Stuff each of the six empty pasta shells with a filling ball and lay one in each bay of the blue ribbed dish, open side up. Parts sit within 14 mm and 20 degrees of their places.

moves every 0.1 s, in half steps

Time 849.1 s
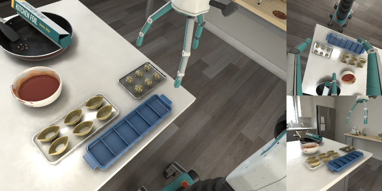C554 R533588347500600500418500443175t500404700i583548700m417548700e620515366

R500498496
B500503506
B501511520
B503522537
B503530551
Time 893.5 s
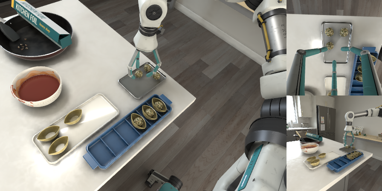C554 R519647383500600499527499404055t500466699i529517699m470518700e605559398

R499512547502498500500
hold
hold
hold
hold
R499512496t500502500i498499500m502498500
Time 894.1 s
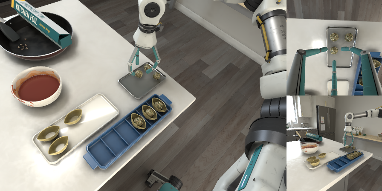C554 R519649388500600500528500404055t500466699i529517699m470517700e605561399

R499526496500500502500t500508500i493496500m507495500
R502532498t500511500i490494500m510494500
R502528498t500511500i490494500m511494500
Rt500511500i490494500m511494500
Rt500503500i496498499m504498499
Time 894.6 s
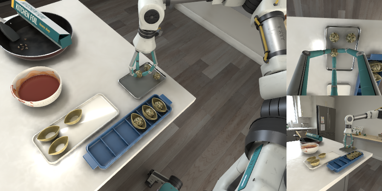C554 R519654388500600500528500404025t500481699i517510700m484509700e605563400

Rt500505498i493496497m507496497
Rt500505498i493496497
Rt500507498i492495498m507496498
Rt500506499
R500496498
R500490498
R500474498500498500500e501488496
R499456494500494500500
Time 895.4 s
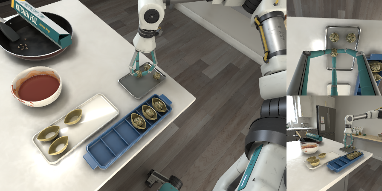C554 R519653388500600500528500404022t500482699i515509699m485509699e605563400

R489444486502488500500
R476442472502482500500
R456452453500480500500
R438462435500478500500
R423476419500478500500
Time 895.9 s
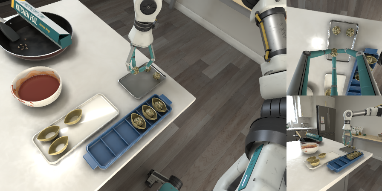C554 R513643382500600500539500408022t500482699i515509699m485508699e599558397

R413486407500476500500e401482472
R408494402500478500500
R403498401500478500500
R403498401500478502500
R405498400500478502500
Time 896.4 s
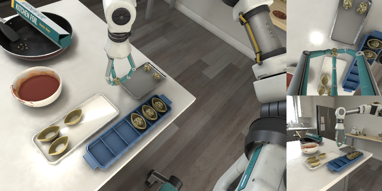C554 R496642366500600500552500414022t500482699i515509699m485508699e577555390

R405498398500478502500
R405498398500478500500e395504441
R405498398500478500500i494495498m505496499e396510437
R405498400500478500500e401508430
R413498407498478502500
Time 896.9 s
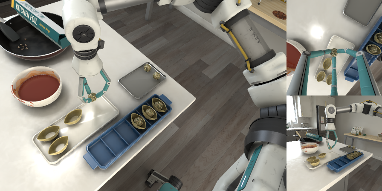C554 R474642344501600501566500424022t500482699i515509699m485508699e555555377

R421500418498478502500
R438500435500480502500
R456500452500482502500
R474498470500488502500
R489498484
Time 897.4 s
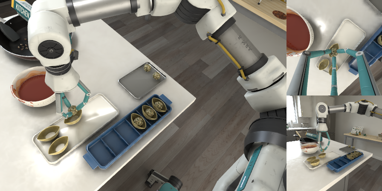C554 R462642331500600500575500434022t500482699i515509699m485508699e543558367

hold
hold
hold
hold
R502518498
R504538497
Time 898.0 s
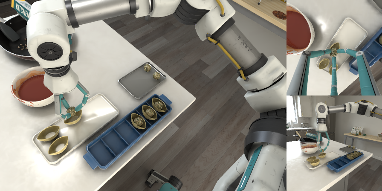C554 R461643331500600500576500435022t500482699i515509699m485508699e542558367

R504546497
R502538498
R502522498i496495498m505497498
R502510498
hold
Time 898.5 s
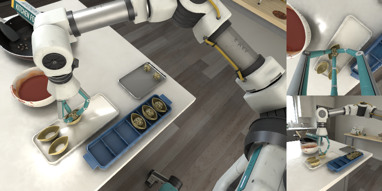C554 R462650331500600500576500435022t500482699i516508699m486508699e542561368

Rm504497499
Rt500504499i496497499m502498499
hold
Rt500502499i498498499m501499499
Rt500501500i500499500m501500500
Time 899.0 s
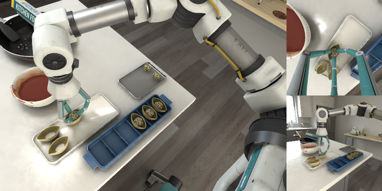C554 R462650331500600500576500435023t500482699i516508699m485509699e542562368

Rt500499500i501500500m499500500
Rt500498500i501501500m499501500
Rt500497500i502501500m497501500
Rt500491500i507505500m492505500
Rt500487500i511507500m488507500
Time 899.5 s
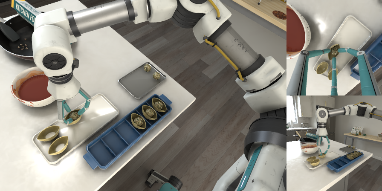C554 R462650331500600500576500435036t500475699i521511699m480512699e542562368

Rt500486500i513508500m487508500
Rm491505500
hold
hold
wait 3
R503512493500502500500t500504500i496498500m504498500
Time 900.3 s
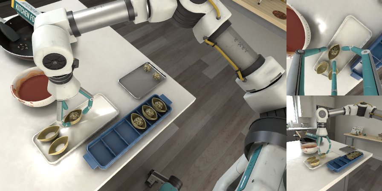C554 R462650331500600500576500435060t500464699i532518699m469518699e542562368

R504524489
R504524491t500504500i496498500m504498500
R503514493t500504500i496498500m504498500
Rt500504500i496498500m504498500
Rt500504500i496498500m504498500
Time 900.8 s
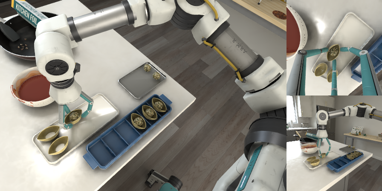C554 R462654330500600500575500434047t500470699i526515700m475515699e541563368

Rt500499500i496498500m504497500
Rt500502500i496498499m504497499
R500494498t500506499i492495498m507495498
R500488498i494496498m506496498
R500472498500494500500t500508498i493495498m506496498
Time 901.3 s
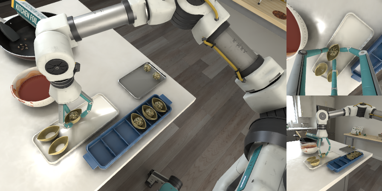C554 R462653330500600500575500434044t500470699i524514699m476514699e541563368

R501458496500486500500i494495498
R509448494500472500500
R517446493502462498500t500506499m506495498
R531452492500456500500
R545464489500454500500
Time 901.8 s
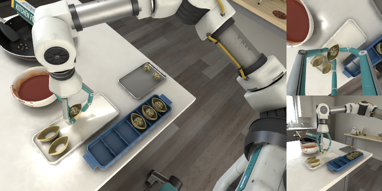C554 R465644329500600500588500452043t500470699i524514699m477514699e544559369

R557478487500452500500
R565488487500452498500
R568494485502452498500
R570496484500452498500e538490529
R570498484500452500500i495494499m505494499e538492529
